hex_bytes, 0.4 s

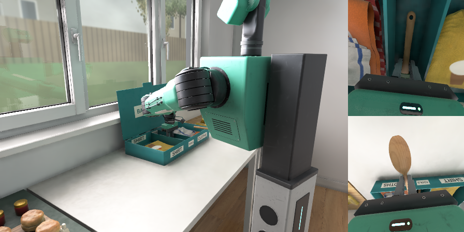R 246 408 1342, -21 97 11, -46 0 -89, 10. L -26 517 1425, 1 100 0, -62 0 -79, 21. Base. Camera 543, 0 24 97, 100 0 0

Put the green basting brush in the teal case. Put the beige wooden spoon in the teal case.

800800800800800800FEF7FF7FF83B800800800E4F800800800
